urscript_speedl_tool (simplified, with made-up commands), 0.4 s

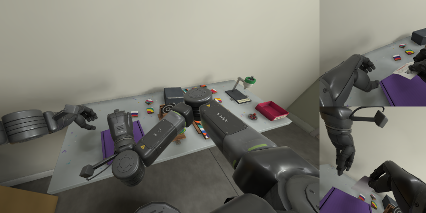R -166 371 308, -28 65 71, -24 -76 60, 0, tips 15 41 124, 22 51 126, 5 53 124, -12 47 121, -28 49 109. L -280 407 327, 33 92 21, 28 12 -95, 35, tips 15 -22 124, 21 -72 125, 4 -72 125, -13 -73 122, -28 -75 109. Base. Camera 545, 1 69 73, 100 -2 0

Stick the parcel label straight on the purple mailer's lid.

right: speedl(in_tool([-0.004, -0.048, 0.020, 0.00, 0.06, 0.20]), a=5)
right: rq_move(255)
right: set_thumb([0.000, 0.000, 0.000])
right: set_index([0.000, 0.000, 0.000])
right: set_middle([0.000, 0.000, 0.000])
right: set_ring([0.000, 0.000, 0.000])
right: set_little([0.000, 0.000, 0.000])
left: speedl(in_tool([0.050, -0.005, 0.049, 0.00, 0.00, 0.00]), a=5)
left: rq_move(161)
left: set_thumb([0.000, 0.000, 0.000])
left: set_index([0.000, 0.000, 0.000])
left: set_middle([0.000, 0.000, 0.000])
left: set_ring([0.000, 0.000, 0.000])
left: set_little([0.000, 0.000, 0.000])
set_base([0.000, 0.000, 0.000])
